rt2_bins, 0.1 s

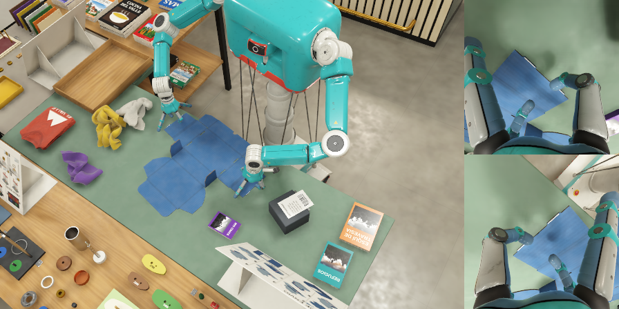R 426 -260 26, -1 11 -99, -1 99 11, 36, tips 0 -25 111, 96 0 109, 0 25 111, -96 0 109. L 424 237 31, 1 -12 -99, -2 99 -12, 36, tips 0 25 111, 96 0 108, 0 -25 111, -97 0 108. Base. Camera 994 894 1501, -34 -46 -82, -72 69 -8

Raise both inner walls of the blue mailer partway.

0 128 128 121 128 128 128 182 128 128 128 128 128 128 128 128 128 128 128 128 129 128 121 128 128 126 182 128 128 128 128 128 128 128 128 128 128 128 128 128 128 128
